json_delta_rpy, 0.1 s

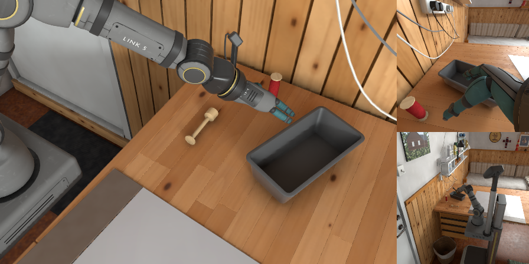R 466 -422 981, 67 -7 -74, -19 -98 -9, 81, tips 13 -10 103, 18 89 104, 3 90 105. Camera -72 -578 1532, 54 34 -77, 53 -85 0

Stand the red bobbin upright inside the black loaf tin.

{"arm": {"position": {"x": 5.6, "y": 3.9, "z": -5.1}, "rotation": {"roll": -0.6, "pitch": 1.2, "yaw": 1.1}}}
